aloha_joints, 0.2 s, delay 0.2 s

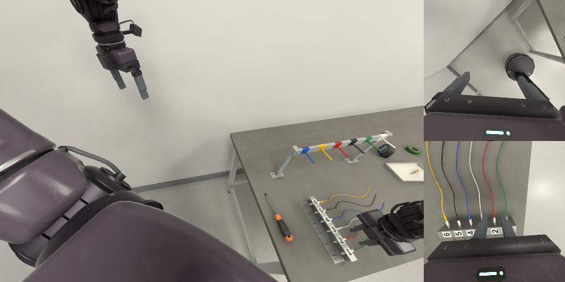R joints 100 55 -127 91 -62 5 -10, 484 -349 94, 0 0 -100, -71 -71 0, 29. L joints 8 143 -11 96 -84 52 90, 343 505 470, 0 0 -100, 0 -100 0, 110. Torso joints 840. Base. Camera 121 44 700, 56 37 -74, 55 -83 0
[0.142, 2.496, -0.196, 1.682, -1.463, 0.909, 1.567, 1.00, 1.748, 0.963, -2.209, 1.589, -1.076, 0.092, -0.169, 0.27, 0.840, 0.000, 0.000, 0.000]

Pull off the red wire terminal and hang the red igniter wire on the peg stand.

[0.142, 2.496, -0.196, 1.683, -1.463, 0.909, 1.568, 1.00, 1.651, 0.924, -2.211, 1.533, -0.995, 0.069, -0.171, 0.27, 0.840, 0.000, 0.000, 0.000]
